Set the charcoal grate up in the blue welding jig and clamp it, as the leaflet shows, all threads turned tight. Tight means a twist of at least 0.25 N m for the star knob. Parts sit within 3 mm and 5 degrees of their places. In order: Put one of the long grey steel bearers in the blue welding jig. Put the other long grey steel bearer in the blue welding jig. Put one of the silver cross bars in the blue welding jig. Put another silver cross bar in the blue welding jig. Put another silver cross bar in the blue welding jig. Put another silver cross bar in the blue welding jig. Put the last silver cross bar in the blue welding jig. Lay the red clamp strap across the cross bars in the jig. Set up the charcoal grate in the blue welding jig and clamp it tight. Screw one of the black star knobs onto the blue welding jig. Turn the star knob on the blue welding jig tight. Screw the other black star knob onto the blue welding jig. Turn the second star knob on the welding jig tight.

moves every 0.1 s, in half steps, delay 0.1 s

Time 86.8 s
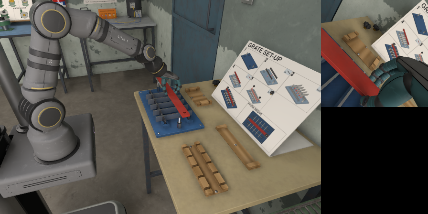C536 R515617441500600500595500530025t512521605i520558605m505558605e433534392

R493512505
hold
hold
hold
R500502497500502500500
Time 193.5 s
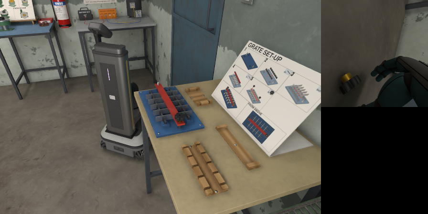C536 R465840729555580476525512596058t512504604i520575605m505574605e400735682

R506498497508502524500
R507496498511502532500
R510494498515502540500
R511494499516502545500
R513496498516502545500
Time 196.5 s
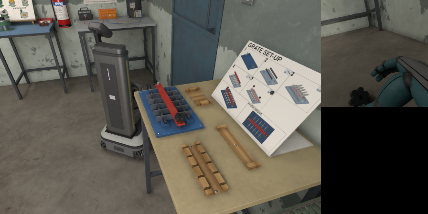C536 R473844726422556527533501594058t512504604i520575605m505574605e494744667

R490506499483528498500
R487508499480532498500
R484510499480532498500
R482514499480530498500
R480518504487522499500e501508493
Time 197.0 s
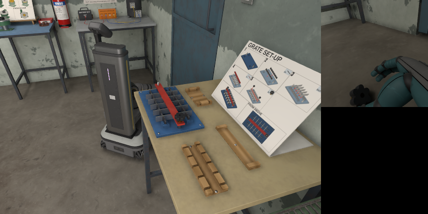C536 R471846726429561535553513584058t512504604i520575605m505574605e497741665

R480520507493512499500e494516500
R481520509e492524500
R483518509e489520506
R489514506
hold
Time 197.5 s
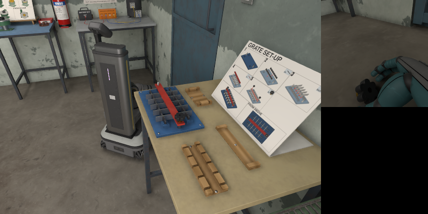C536 R467850727433564538561518577058t512504604i520575605m505574605e496744665

hold
hold
Rt501503500i500496500m500497500
Rt501506500i500494500m500495500
hold
Rt500505500i500495500m500495500
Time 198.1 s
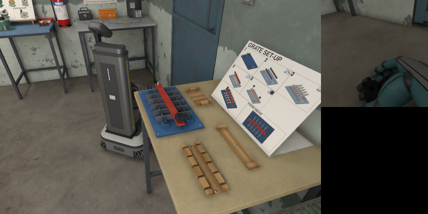C536 R466851728434564538561517577051t513507604i520570605m505571605e495745665

Rt500505500i500495500m500495500
Rt500505500i500495500m500495500
Ri500495500m500495500
Rt500504500i500495500m500495500
Rt500504500i500495500m500495500
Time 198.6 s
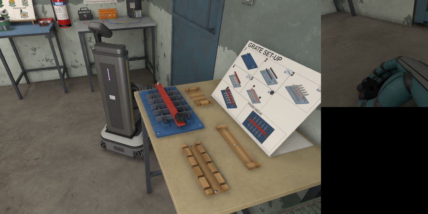C536 R466851728434564538561517577037t513513604i520563605m505564605e495745665

Rt500504500i500495500m500495500
Rt500499500i500495500m500501500
Rt500504500i500499500m500499500
Rt500513498i499496499m500495498
Rt501517497i499495499m500493498
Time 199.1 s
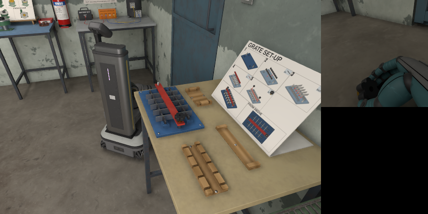C536 R466851728434564538561517577034t513514605i520559605m505562605e495745665

Rt501515497
Rt501515497i499492498m500491498
hold
Rt501513497i499490498m500492498
Ri499491498m500493498
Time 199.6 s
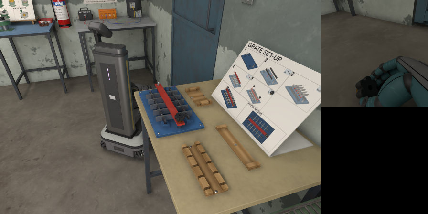C536 R466851728434564538561517577027t513519604i520558605m505559605e495745665

hold
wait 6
R500496500
R500486500
R500472500
R500458500
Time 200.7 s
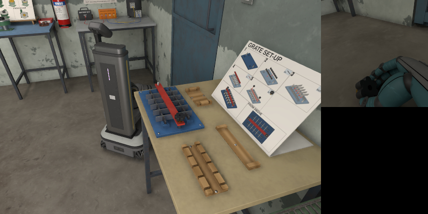C536 R466850728434564538561517577027t513519604i521558605m505559605e496744665

R500450500
R500462500
hold
hold
hold
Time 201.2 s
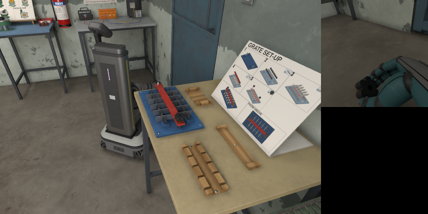C536 R466842728434564538561517577027t513519604i521558605m505559605e498737665

R500478500
R503456500499500499500
R517432502494502492500
R531424501486502482500t502514497
R547426499480502474500t502516496i498490497m500492498
R555436499477500468500t502518495i498489497
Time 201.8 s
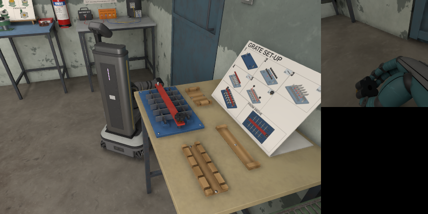C536 R469832728437569537563517576027t513519604i521558605m505559605e499725666

R562440500474502466500t502520495m500491497
R564436501476504464500
R562422503476506464500
R562410503479508464500
R558396504481510467500
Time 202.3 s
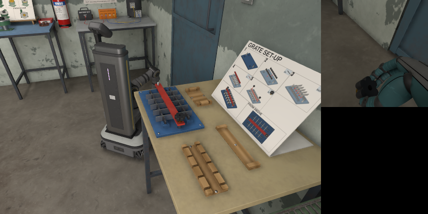C536 R483818727459588523569513571026t513519604i520558605m505558605e488699673

R553386505486514471500
R545380504490516475500
R540378504493516478500
R534376504496516483500
R531374504501516487500
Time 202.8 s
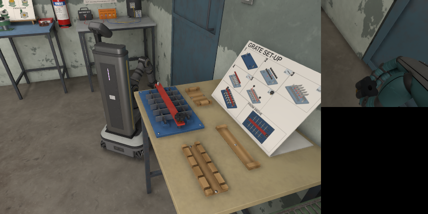C536 R495793727481597517578504563026t513519604i520558605m505558605e468676672

R523374502504516493500
R518374501508516497500
R511374499513514501500
R507374498517514502500
R503380497519512506500
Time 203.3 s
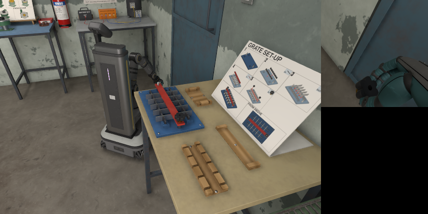C536 R501764728489597523585497553026t513519604i520558605m505558605e451663658

R500386497520510508500
R497394494522506512500
R493400493523504516500e533490392
R491398492526502519500t502518495
R491392489531500520500t501513497i499491498m501494498
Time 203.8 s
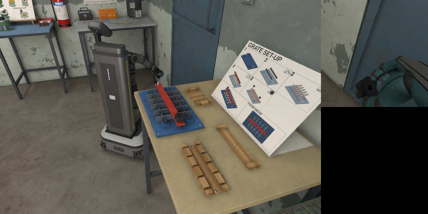C536 R500738727484591539589496546026t513519604i520558605m505558605e447657640

R488382489535498521500t501516496m501493498
R483396489534496523500t502518495i498489497m500492497
R483408492531496523500t502519495m500491497
R487424494526496519500
R490444496520498513500t502515496i498491498m500493498
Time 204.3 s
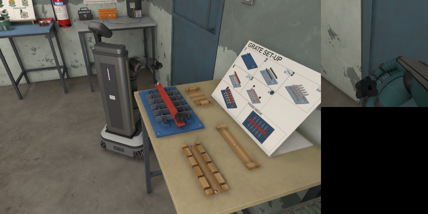C536 R496714726470574560589499546026t513519604i520558605m505558605e456662615

R494468497t501513497i499492498m500494498
hold
hold
hold
hold
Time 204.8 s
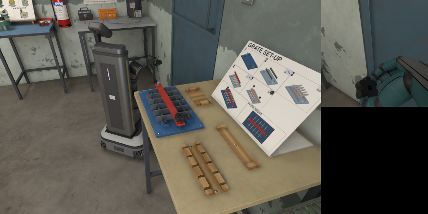C536 R495706725465567566588500547027t513519604i521558605m505558605e458664610

hold
hold
R499502501
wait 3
R501498501
R501494501
R501488501e507492498
R500482500e508484497
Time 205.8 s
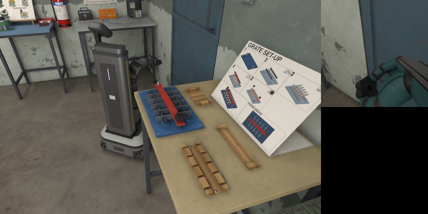C536 R494706725465567566588500547027t513519604i521558605m505558605e458664610

R500474500e506472497
R500468500e500466500
R501458501e500458500
R501452501e500454500
R501444501e500452500
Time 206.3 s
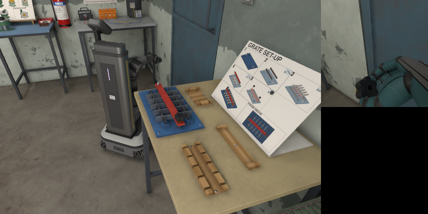C536 R494700725465567566588500547027t513519604i521558605m505558605e458658609

R500442500e499452499
R500444500e499452499
R500446500e499452499
R501450501e500452500
R501450501e500452500
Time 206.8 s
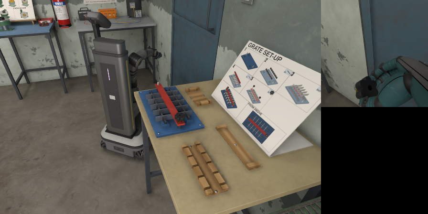C536 R494687725465567566588500547027t513519604i521558605m505558605e458647609

R501454501e501452501
R500454500e500452500
R500452500e500452500
R500452500e500452500
R501450501e500452500
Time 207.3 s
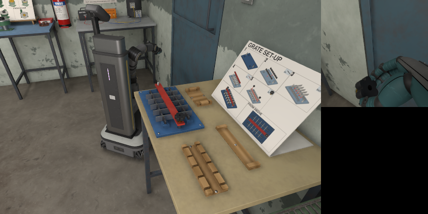C536 R494676725465567566588500547027t513519604i521558605m505558605e458636609

R501452501e500452500
R501452501e500452500
R500454500e500452500
R500454500e500452500
R500452500e500452500
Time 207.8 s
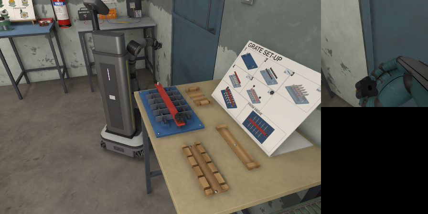C536 R494665725465567566588500547027t513519604i521558605m505558605e458625609

R501452501e500452500
R501452501e500452500
R501450501e500452500
R500450500t502513497i498491498e500452500
R500450500e500452500
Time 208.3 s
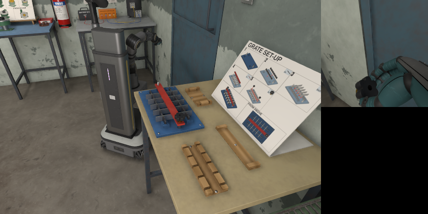C536 R494654725465567566588500547027t513519604i521558605m505558605e458614609

R501454501e500452500
R501454501e501452501
R501452501e500452500
R500450500e500452500
R500452500e500452500
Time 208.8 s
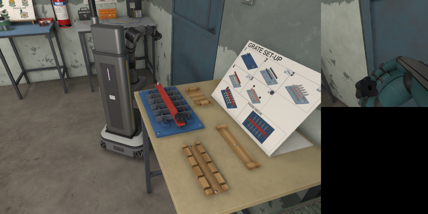C536 R494643725465567566588500547027t514518604i520558605m505558605e458603609

R501452501e500452500
R501454501e501452501
R501450501e500452500
R500450500e500452500
R500450500e500452500
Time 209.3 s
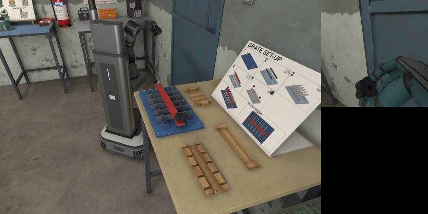C536 R494632725465567566588500547027t514518604i520558605m505558605e458592609

R501452501e500452500
R501454501e501452501
R501452501e500452500
R500454500e500452500
R500452500e500452500
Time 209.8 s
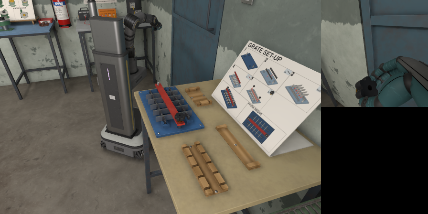C536 R494621725465567566588500547027t514518604i520558605m505558605e458581609

R501452501e500452500
R501452501e500452500
R501458501e501452501
R501466501e501452501
R501474501e501462501
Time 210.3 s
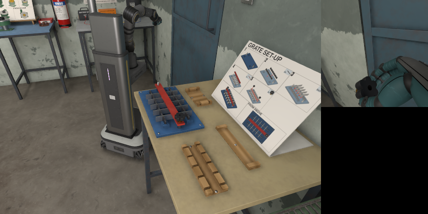C536 R494610725465567566588500547027t514518604i520558605m505558605e458570609

R500482500e500476500
R500488500e500490500
Re500496500
hold
hold
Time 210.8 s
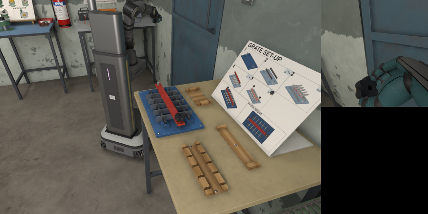C536 R494607725465567566588500547027t514518604i520558605m505558605e458565609

R501500501
B497500497
B491498490
Rt500513497m500495498 B481497480
B471496470
B461495461
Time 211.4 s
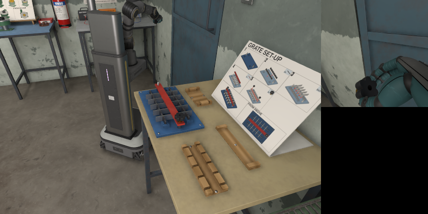C536 R497607720467567566590500545027t513518604i520558605m505558605e457564605

B453494452
B446493444
B440493438
B435492433
B432492429
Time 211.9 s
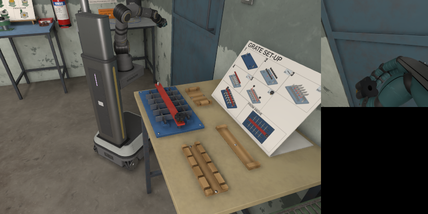C536 R507607683479567571596500528027t512519604i520558605m505559605e447564577

B429492426
B428493426
B429493427
B432493430
B436493433
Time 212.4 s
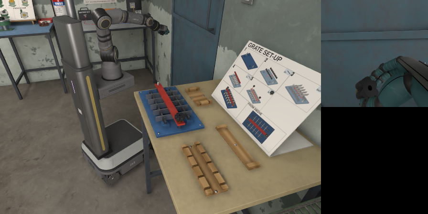C536 R509606628499567574600500502027t512519604i520558605m505559605e424564541

B441493438
B448493445
B455494453
B463495462
B472496471
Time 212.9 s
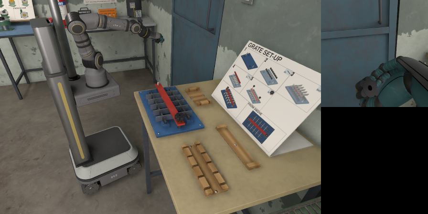C536 R500606584515567573598500480027t512519604i520558605m505559605e399564518

B482497481
hold
Rt502513497i499491497 B497493495
B495482491
B491467485
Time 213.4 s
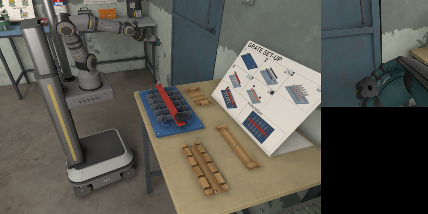C536 R496607572519567571597500474027t512519604i520558605m505559605e391564511

B487455479
Rt502514497 B485446474
B483442472
B483441472
B484445473
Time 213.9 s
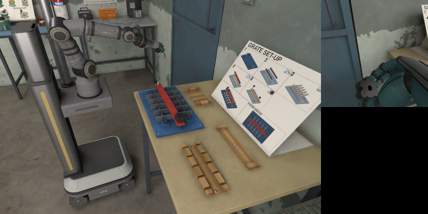C536 R502607538525567570594500467027t513518604i520557605m505558605e392564486

B486452476
B489463481
B493476488
B497490495
hold
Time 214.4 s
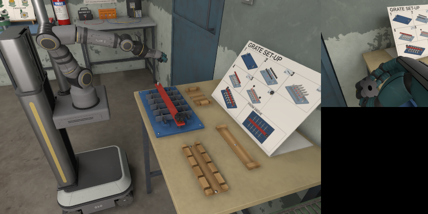C536 R506606505530567568591500460027t513518604i520557605m505558605e392564463

hold
hold
hold
hold
hold
R501500496496494499500
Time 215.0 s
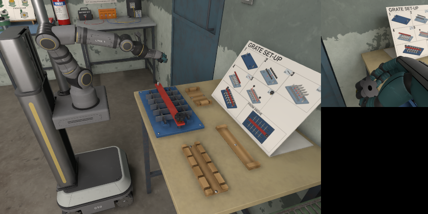C536 R506606505530567568591500459027t513518604i520557605m505558605e392564462

R501500490490488499500
R502502483483480498500
R500502479479474497500
R500504476474468496500
R502504474473466497500
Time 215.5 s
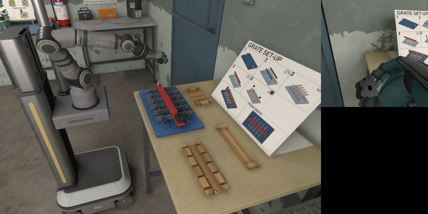C536 R505607502523574564596494472027t513518604i520557605m505558605e394567457

R502504474473466497500
R502504474471466496500
R499504475471466496500
R500504473471466496500
R502502474471466496500
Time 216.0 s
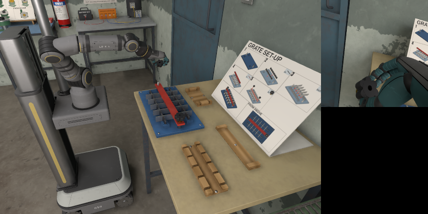C536 R505609496510586550599488501027t513518604i520557605m505558605e399573448

R500502476471466496500
R500504476471466496500
R499504477472464498500
R500504476472464498500
R499506475471466496500t503514497i498491498m501495499e526520486
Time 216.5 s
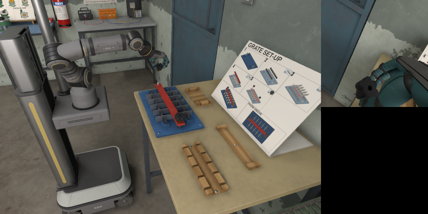C536 R504610489501595531594489531027t513518604i520557605m505558605e404578443

R499508475471466496500
R497510476471466496500
R499512475473466497500
R497518473474468496500
R497530473479474497500
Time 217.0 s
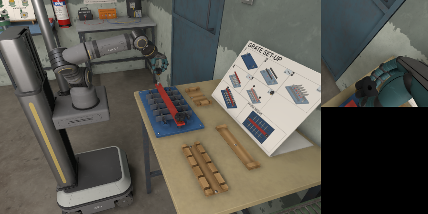C536 R504612483499600509582495557027t514518604i520558605m506558605e410582440

R499536477483482498500
R499528486490490499500
hold
hold
hold
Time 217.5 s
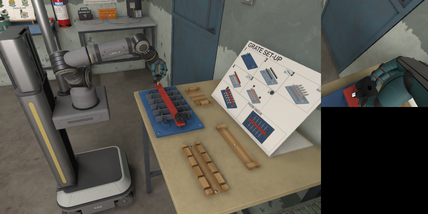C536 R503618479500600500575500566027t514518604i520558605m506558605e411584439

R501504501
R501510501
R503516500t500514497
R503518500
R501518501
R501520501500506500500
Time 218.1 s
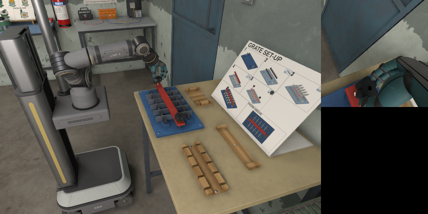C536 R503621479500600500575500566027t513518604i520558605m506558605e411584438

R500514500500534500500
R500506500500566500500e458440546
R500500500500588500500t501515497
R503502500500590500500t502514497
R503502500500562500500i499492498
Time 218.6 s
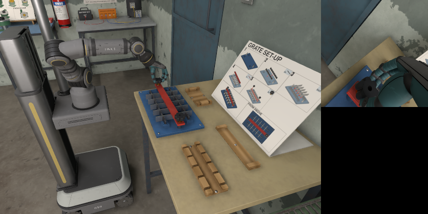C536 R503623479500600500595500531027t512518604i520557605m506558605e405575445

Rt503516496
Rt504518495i499491497m500494498
Rt505520495i498490497
R503502503500500500500t505521494m499493498
hold
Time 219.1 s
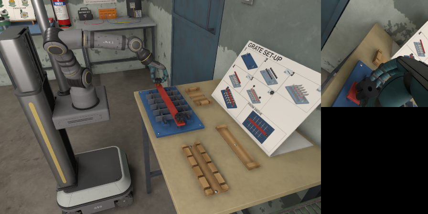C536 R503623478500600500599500511026t512518604i520556605m506558605e402568455

hold
Rt503516497i499492498m500495499
Rt501505499i500497499m500498499
Rt500499500i500501500m500501500
Rt500499500m500502500
Rt500499500i500502500m500503500
Rt501499500i500503500m500503500
Rt501495500i500507500m500507500
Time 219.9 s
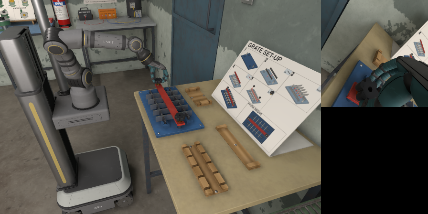C536 R503623479500600500599500511031t511515604i520558605m505559605e402567456

Rt501489500i500513500m501511500
Rt502485499i500514500m501513500
Rt501492500
Rt500498500
hold
